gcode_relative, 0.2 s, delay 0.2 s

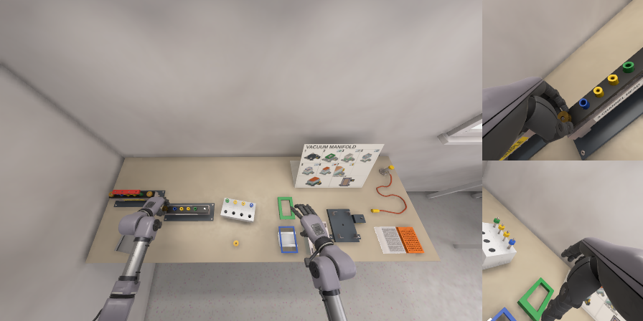R 324 -256 208, 33 9 -94, 91 25 34, 96, tips 15 -12 123, 26 105 124, 5 106 125, -16 106 122, -40 102 103. L 400 396 105, -1 1 -100, -100 9 1, 19, tips 17 -29 124, 22 -61 124, 5 -63 125, -11 -40 59, -27 -38 54. Base. Head 0 62. Camera 224 0 968, 47 0 -88, 0 -100 0

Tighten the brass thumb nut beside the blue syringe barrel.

T2 G91 G1 X-0.3 Y0.3 Z-0.1 A0.1 B-0.1 C-23.4 S4.2
T2 M100 (little) -0.2 -0.8 -1.3
